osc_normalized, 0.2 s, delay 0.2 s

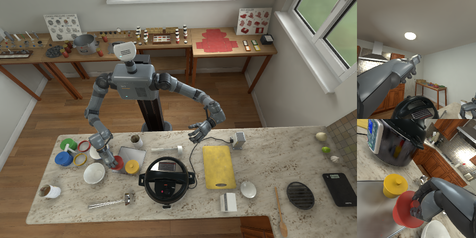R 593 -112 140, 1 0 -100, 83 56 1, 17, tips 16 30 123, 25 64 125, 6 64 124, -14 59 121. L 506 400 441, 31 -86 -41, -75 5 -66, 0, tips 67 -95 80, 27 -81 105, 6 -85 111, -16 -79 106. Base. Camera 899 373 1272, -51 -4 -86, -4 100 -1

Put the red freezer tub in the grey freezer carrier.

[-0.087, -0.187, 0.078, 0.000, 0.000, 0.000, 0.96, 0.001, 0.006, -0.006, 0.000, 0.000, 0.000, 0.000, 0.000, 0.000, 0.000, 0.000, 0.000, 0.000, 0.000, 0.000, 0.000, 0.000, 0.000, 1.00, 0.000, 0.000, 0.000, 0.000, 0.000, 0.000, 0.000, 0.000, 0.000, 0.000, 0.000, 0.000, 0.000, 0.000, 0.000]
